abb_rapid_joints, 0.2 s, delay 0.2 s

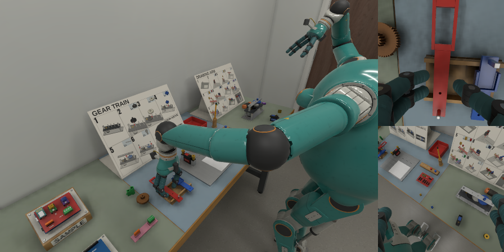R joints 66 91 13 136 -56 90 -48, 287 -199 406, 45 44 -78, 61 -79 -9, 126, tips 0 -75 146, 12 74 147, -12 74 147. L joints 40 90 -41 83 -90 76 -85, 413 581 35, -1 7 -100, 1 -100 -7, 30, tips 0 24 146, 12 -23 147, -12 -23 146. Torso joints 466. Base. Camera 31 897 589, 57 -64 -51, -76 -65 -2
T_ROB_R: MoveAbsJ [65.7,91.4,12.9,136.3,-56.2,90.0,-47.9], vmax, fine, tool0;
T_ROB_R: g_MoveTo 126.1;
T_ROB_R: Set_thumb [0.0,-74.9,145.6];
T_ROB_R: Set_index [11.5,73.6,146.7];
T_ROB_R: Set_middle [-11.5,73.6,146.7];
T_ROB_L: MoveAbsJ [39.8,90.4,-40.5,82.6,-90.2,76.0,-85.4], vmax, fine, tool0;
T_ROB_L: g_MoveTo 30.4;
T_ROB_L: Set_thumb [0.0,24.4,145.6];
T_ROB_L: Set_index [11.5,-23.0,146.6];
T_ROB_L: Set_middle [-11.5,-23.2,146.3];
Set_torso [465.9];
Set_base [0.0,0.0,0.0];

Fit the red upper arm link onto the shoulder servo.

T_ROB_R: MoveAbsJ [65.7,91.4,12.8,136.3,-56.3,89.9,-47.9], vmax, fine, tool0;
T_ROB_L: MoveAbsJ [39.3,89.4,-40.9,82.0,-90.9,75.0,-85.4], vmax, fine, tool0;
T_ROB_L: g_MoveTo 30.9;
T_ROB_L: Set_thumb [0.0,24.8,145.6];
T_ROB_L: Set_index [11.5,-23.4,146.7];
T_ROB_L: Set_middle [-11.5,-23.5,146.4];
